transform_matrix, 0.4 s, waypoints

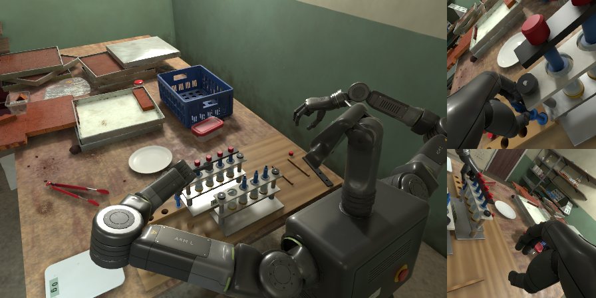R 502 -293 271, 23 25 -94, 63 70 34, 35, tips 15 21 125, 23 72 125, 6 72 125, -10 40 66, -21 39 60. L 579 225 110, 5 0 -100, -100 4 -5, 5, tips 15 -39 123, 24 -59 125, 6 -59 124, -10 -41 63, -21 -39 57. Base. Camera -122 467 886, 66 -42 -62, -53 -85 1
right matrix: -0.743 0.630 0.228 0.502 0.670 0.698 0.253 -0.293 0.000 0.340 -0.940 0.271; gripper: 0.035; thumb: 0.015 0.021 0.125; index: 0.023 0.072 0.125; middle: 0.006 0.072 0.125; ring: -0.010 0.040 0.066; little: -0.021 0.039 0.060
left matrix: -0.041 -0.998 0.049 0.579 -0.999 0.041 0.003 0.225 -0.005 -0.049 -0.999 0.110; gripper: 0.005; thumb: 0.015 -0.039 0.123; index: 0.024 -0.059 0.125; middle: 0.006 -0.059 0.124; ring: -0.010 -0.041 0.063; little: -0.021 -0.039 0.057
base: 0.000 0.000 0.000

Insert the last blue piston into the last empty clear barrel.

right matrix: -0.743 0.630 0.228 0.501 0.670 0.698 0.252 -0.294 -0.001 0.340 -0.940 0.271; thumb: 0.014 0.021 0.125; middle: 0.007 0.073 0.125; ring: -0.010 0.040 0.067; little: -0.021 0.039 0.059
left matrix: -0.041 -0.998 0.050 0.579 -0.999 0.041 0.003 0.225 -0.005 -0.050 -0.999 0.200; gripper: 0.000; thumb: 0.018 -0.062 0.112; index: 0.021 -0.043 0.118; middle: 0.005 -0.045 0.118; ring: -0.010 -0.041 0.059; little: -0.021 -0.039 0.054
base: 0.000 -0.001 -0.001
